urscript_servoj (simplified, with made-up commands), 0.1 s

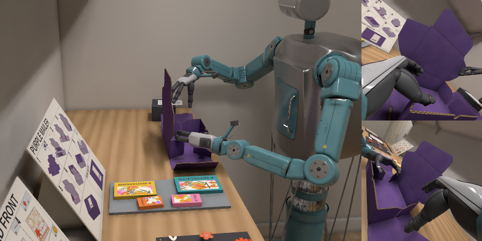R joints 25 53 -11 118 75 -57 -10, 496 -230 137, 21 31 -93, 71 60 36, 96, tips 15 -12 123, 21 106 124, 4 107 125. L joints 22 26 -44 104 13 -9 93, 496 -12 79, 17 -97 -17, -98 -14 -13, 71, tips 15 -4 124, 21 -90 125, 4 -90 126. Torso joints 276. Base. Camera 763 1417 627, -15 -93 -32, -99 15 2
right: servoj([0.4432, 0.9211, -0.1936, 2.0592, 1.3169, -0.9863, -0.1665])
right: rq_move(0)
right: set_thumb([0.015, -0.012, 0.123])
right: set_index([0.021, 0.106, 0.124])
right: set_middle([0.004, 0.107, 0.125])
left: servoj([0.3867, 0.4584, -0.7723, 1.8194, 0.2308, -0.1539, 1.6235])
left: rq_move(67)
left: set_thumb([0.015, -0.004, 0.124])
left: set_index([0.021, -0.090, 0.125])
left: set_middle([0.004, -0.090, 0.126])
set_torso([0.276])
set_base([0.000, 0.000, 0.0000])

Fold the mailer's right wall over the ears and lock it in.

right: servoj([0.3648, 0.9318, -0.0430, 1.8722, 1.6400, -0.9591, -0.6204])
left: servoj([0.3801, 0.4482, -0.7739, 1.7908, 0.2305, -0.1331, 1.6235])
left: rq_move(70)
left: set_thumb([0.011, -0.005, 0.124])
left: set_middle([0.002, -0.088, 0.126])
set_base([0.000, 0.000, -0.0001])
